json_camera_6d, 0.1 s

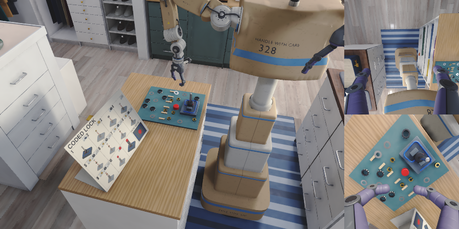R 33 -184 1426, 1 71 70, 50 61 -62, 43, tips 0 -30 130, 0 30 131. L 493 -129 760, 0 72 70, -97 -15 16, 126, tips 0 75 146, 0 -74 147. Base. Camera 1062, -1 -71 -70
{"right": {"position": [0.033, -0.184, 1.426], "rotation": [0.865, -0.359, 0.351, 0.502, 0.606, -0.617], "gripper": 0.043, "thumb": [0.000, -0.030, 0.130], "index": [0.000, 0.030, 0.131]}, "left": {"position": [0.493, -0.129, 0.760], "rotation": [-0.222, 0.680, -0.699, -0.975, -0.152, 0.162], "gripper": 0.126, "thumb": [0.000, 0.075, 0.146], "index": [0.000, -0.074, 0.147]}, "base": [0.000, 0.000, 0.000]}

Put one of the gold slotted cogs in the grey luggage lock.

{"right": {"position": [0.033, -0.177, 1.431], "rotation": [0.863, -0.362, 0.354, 0.506, 0.605, -0.615], "gripper": 0.041, "thumb": [0.000, -0.027, 0.130], "index": [0.000, 0.027, 0.131]}, "left": {"position": [0.494, -0.130, 0.760], "rotation": [-0.222, 0.679, -0.700, -0.975, -0.152, 0.162], "gripper": 0.126, "thumb": [0.000, 0.075, 0.146], "index": [0.000, -0.074, 0.147]}, "base": [0.000, 0.000, 0.000]}
